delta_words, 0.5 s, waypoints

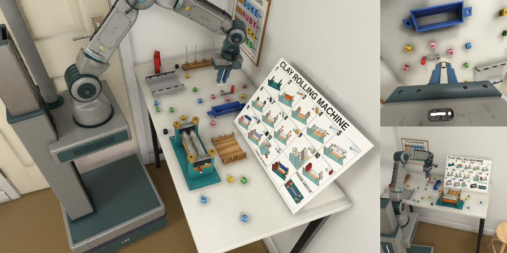R 131 711 966, -15 99 8, -96 -13 -24, 15. Camera 796, 0 72 70, 100 0 0

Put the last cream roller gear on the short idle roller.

R left 94 up 3 near 119 tipnear 33 ccw 17 tipleft 11 close 15
